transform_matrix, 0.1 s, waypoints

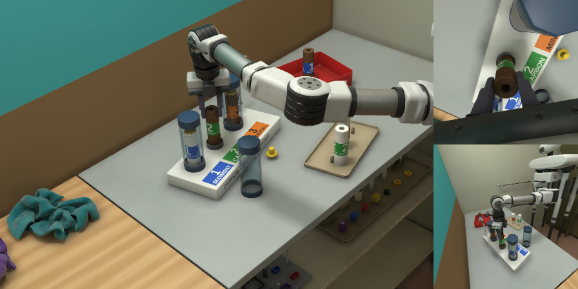R 820 245 1001, 1 -1 -100, -67 -74 0, 34. Base. Camera -279 1194 1949, 61 -53 -59, -70 -71 -8
matrix: 0.741 -0.671 0.006 0.820 -0.671 -0.741 -0.005 0.245 0.008 0.000 -1.000 1.001; gripper: 0.034
base: 0.000 0.000 0.000

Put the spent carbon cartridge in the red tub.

matrix: 0.515 -0.857 0.010 0.821 -0.857 -0.516 0.000 0.246 0.005 -0.009 -1.000 1.005; gripper: 0.000
base: 0.001 0.000 0.000
